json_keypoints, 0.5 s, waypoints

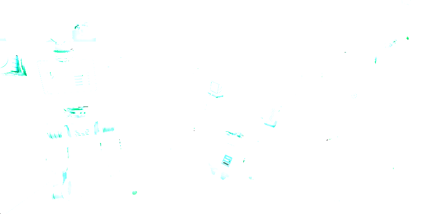R 340 29 1102, 0 0 -100, 0 -100 0, 94. L 352 574 1032, -1 54 -84, 93 32 19, 5. Camera 1081 143 1381, -86 27 -43, 28 96 3
{"right": {"points": [340.3, 28.4, 1221.5, 340.3, 85.5, 1101.6, 340.2, -28.5, 1101.5]}, "left": {"points": [354.1, 509.0, 1132.3, 363.9, 578.0, 1033.9, 341.0, 570.2, 1029.2]}}

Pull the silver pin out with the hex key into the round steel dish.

{"right": {"points": [340.3, 28.4, 1221.6, 340.3, 85.5, 1101.6, 340.2, -28.5, 1101.5]}, "left": {"points": [341.5, 534.1, 1112.1, 353.6, 603.4, 1014.3, 334.3, 598.3, 1010.4]}}
